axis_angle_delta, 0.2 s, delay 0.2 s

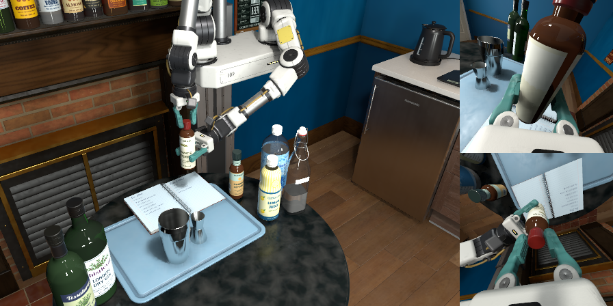R 287 -374 284, 0 0 -100, -6 -100 0, 25. L 288 -382 170, 22 -97 -11, -97 -22 0, 43. Camera 1178 -892 840, -66 51 -55, 60 80 1

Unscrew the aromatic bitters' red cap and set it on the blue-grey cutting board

right position: 0.0 0.0 0.1; rotation: 0.19 -0.13 -0.97 0.2; gripper: 0.0
left position: 0.0 0.0 0.0; rotation: 0.65 -0.20 -0.73 0.1; gripper: 3.4
